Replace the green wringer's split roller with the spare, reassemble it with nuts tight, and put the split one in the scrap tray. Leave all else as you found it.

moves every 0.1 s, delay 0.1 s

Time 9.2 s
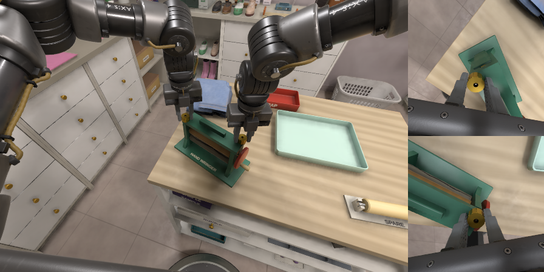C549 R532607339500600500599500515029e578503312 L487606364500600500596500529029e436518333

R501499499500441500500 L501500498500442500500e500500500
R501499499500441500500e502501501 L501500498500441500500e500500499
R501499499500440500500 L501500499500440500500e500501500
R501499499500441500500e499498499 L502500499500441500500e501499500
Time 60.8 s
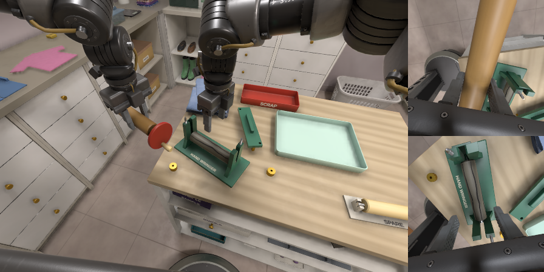C549 R511599350500600500562500578063e561511317 L455592344500600500562500578040e402503317

R500503499
R501509499
R501521499
R500534500
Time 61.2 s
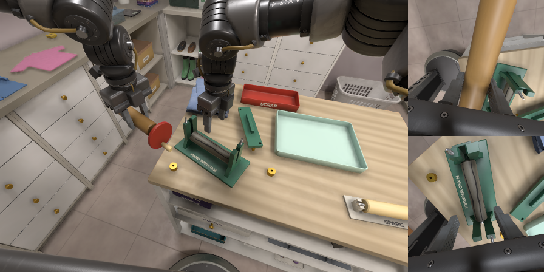C549 R511601350500600500562500578063e562512317 L455592345500600500562500578040e403503318

R500545500 L500499500
R500551500
R500550500
R500544499
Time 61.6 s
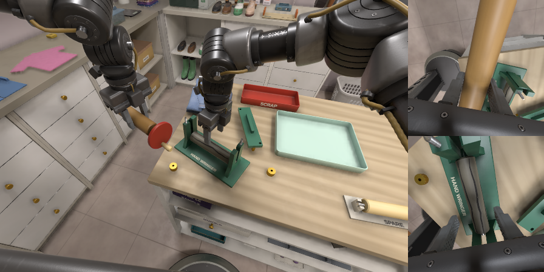C549 R511618350500600500562500578063e561523321 L455592345500600500562500578040e403503317

R501534499
R501523499
R500512500
hold
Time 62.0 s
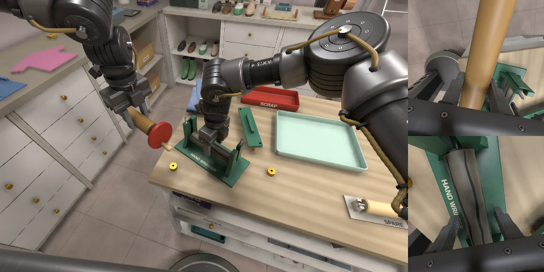C549 R511632350500600500562500578063e560534323 L455592345500600500562500578040e402503317

hold
hold
R500499499500500500468
hold
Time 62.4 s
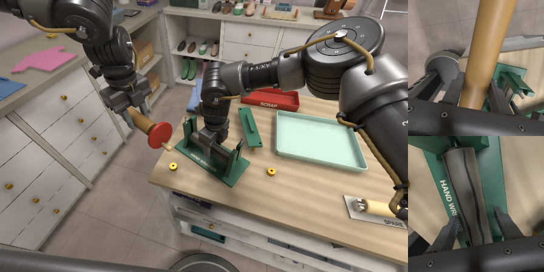C549 R511634350500600500562500578061e560535323 L455592345500600500562500578040e402503317

hold
hold
hold
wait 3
R501493500
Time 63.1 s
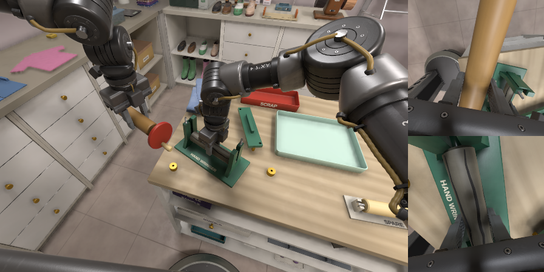C549 R511634350500600500562500578040e559535323 L455592345500600500562500578040e402503317

R501484500
R500469500
R500459499
R500453499
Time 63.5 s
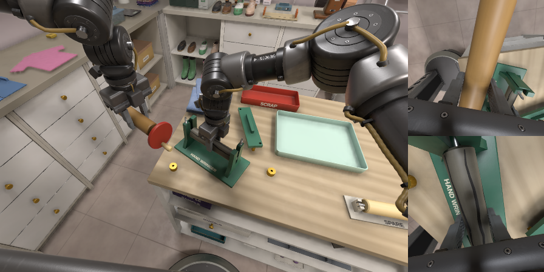C549 R511626350500600500562500578040e560531322 L455592344500600500562500578040e402503317

R500453499
R500453500
R500454500
R502455501
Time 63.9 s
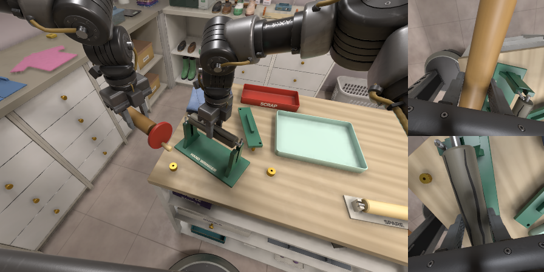C549 R511607350500600500562500578040e562519319 L455592345500600500562500578040e402503317

R504459504
R511469512500499500500
R519483521500497500500
R529499532500495500500
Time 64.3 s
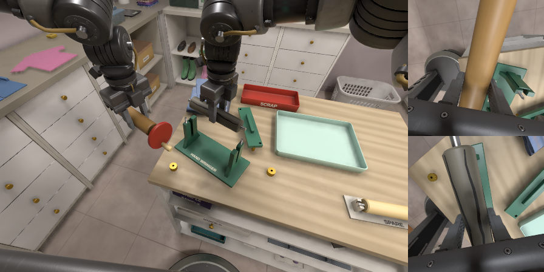C549 R515593355500600500561500580040e563508316 L455592345500600500562500578040e403503318

R535509539500495500500
R537516541500495500500
R536519540501494500500
R534521537501494499500
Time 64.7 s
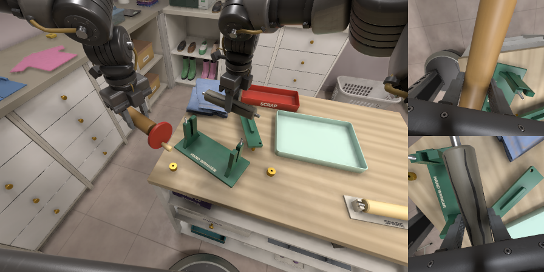C549 R528597368500600499555501583040e563512317 L455592344500600500562500578040e402503317

R530521534501495499500
R522516525501497500500
R514510516e495520506
R507504507e497511503
